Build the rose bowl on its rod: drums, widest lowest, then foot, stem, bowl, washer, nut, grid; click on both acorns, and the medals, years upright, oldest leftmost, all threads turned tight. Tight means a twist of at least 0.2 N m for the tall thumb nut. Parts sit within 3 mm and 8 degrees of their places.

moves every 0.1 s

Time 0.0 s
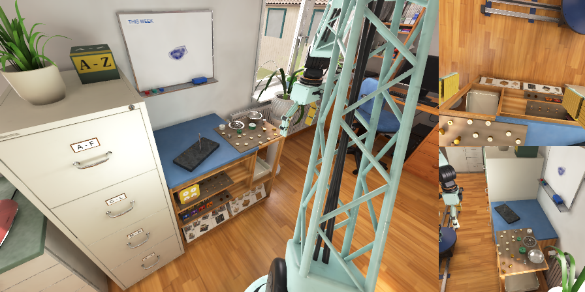C538 R594628446500600500415500447176e564472357

hold
B500498501
B500493505
B500485511
B500477517
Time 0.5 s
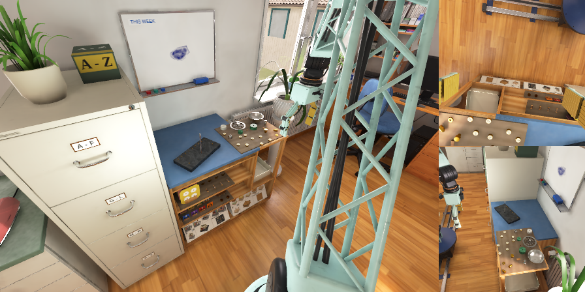C538 R594628446500600500415500447176e563472356

B499469522
B499462527
B498455532
B496450536
B495444539
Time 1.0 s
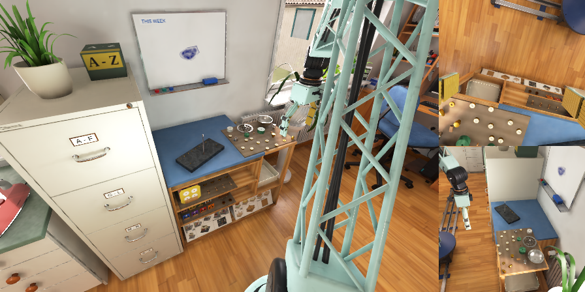C538 R594628446500600500415500447176e562472356

B493439542
B490435546
B488433548
B485431549
B482430550
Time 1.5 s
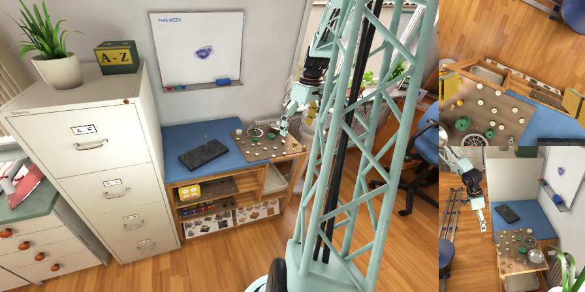C538 R594628446501600500415500447176e561472356

B479430551
B477431550
B475434549
B473437548
B472441546
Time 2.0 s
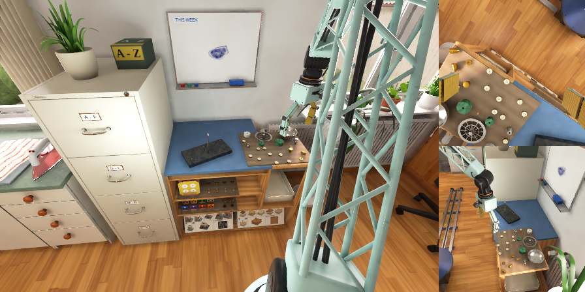C538 R594628446500600500415500447176e562472357

B472446542
B473451539
B475457535
B477463532
B479470527
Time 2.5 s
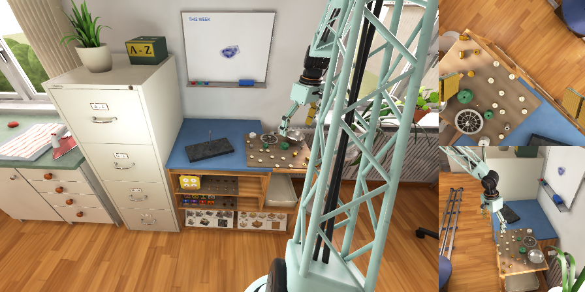C538 R594628446500600500415500447176e562472357

B483476522
B487482516
B491488511
B496494505
hold
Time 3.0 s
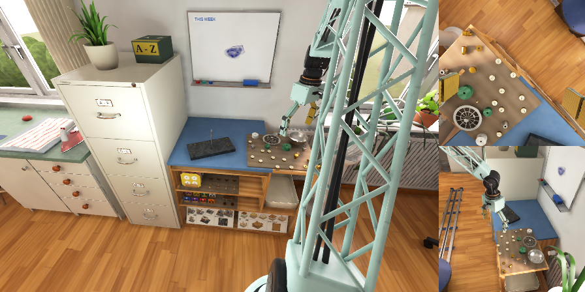C538 R594628446500600500415500447176e563472357

hold
hold
hold
R503504507500502500460
R506509517500505500460
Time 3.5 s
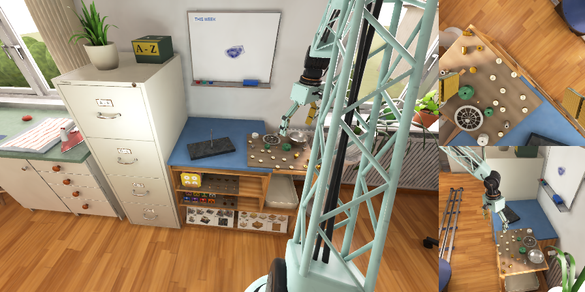C538 R595629448500600500414500449173e564472358

R510518530500509500460
R514523539500513500460
R517527546500515500460
R517529549501516500460
R517531549502516499460
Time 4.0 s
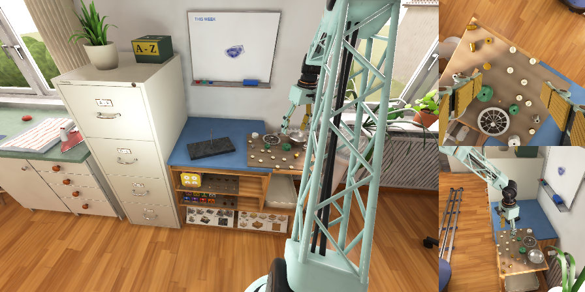C538 R603641470499600498404498473103e571490377

R517533548502515499464
R517536547503514499500
R516539545503514499500
R514543540503513499500
R512547535503511499500
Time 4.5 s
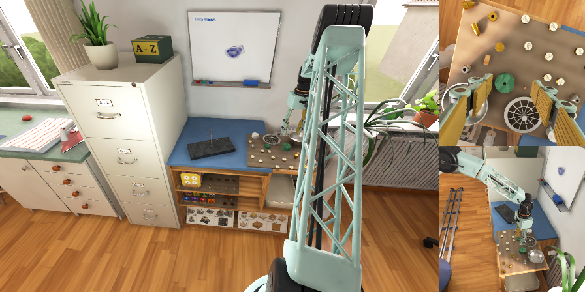C538 R611662493499600497400498498074e578516397

R510549527503508498500
R507547519503506498500
R504538511
R502525505
R500511501503500499500
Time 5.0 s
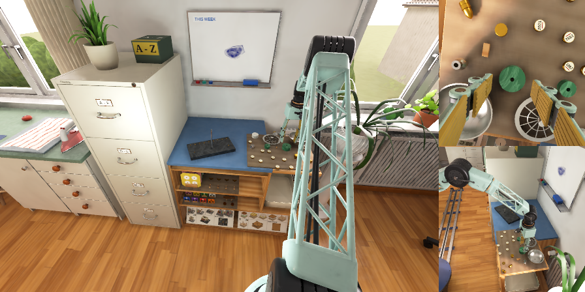C538 R614681500500600498400500505074e581535407

R500503500
hold
hold
R499507499500502500500
R499514499500505500500
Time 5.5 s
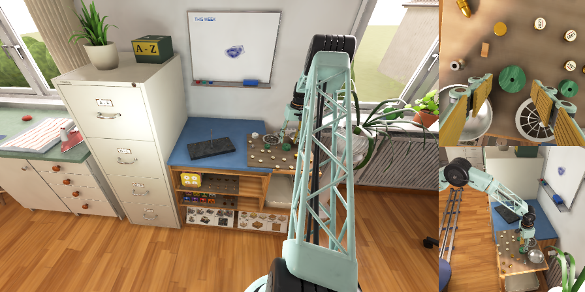C538 R614683500500600500400500507074e581534406

R500520499500506500500
R500521498500505500500
R500521499501504500500
R500520500
R500512500
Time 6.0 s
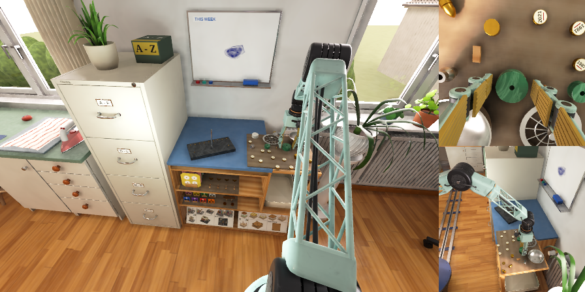C538 R614694500500600500401500515074e582540409

R500504500
hold
R500500500
hold
R500500500500500500472
hold
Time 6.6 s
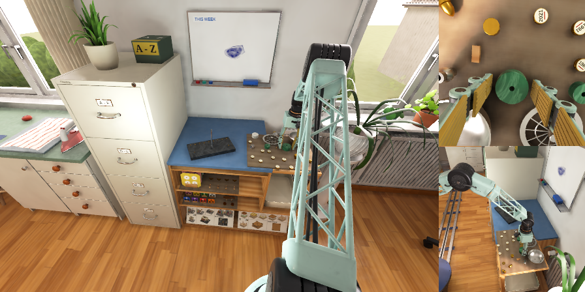C538 R614694500500600500401500514071e582541409

hold
hold
hold
hold
hold
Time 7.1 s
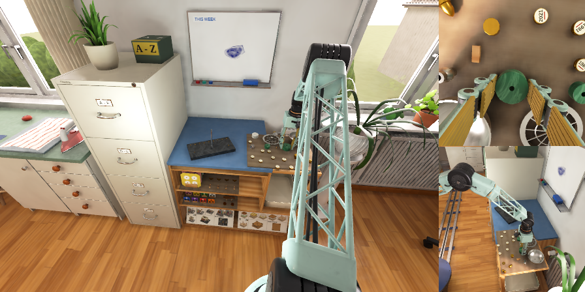C538 R614694500500600500401500514057e582541409

hold
R498490500
R493478500
R478466499500501500500
R462463498499503500500
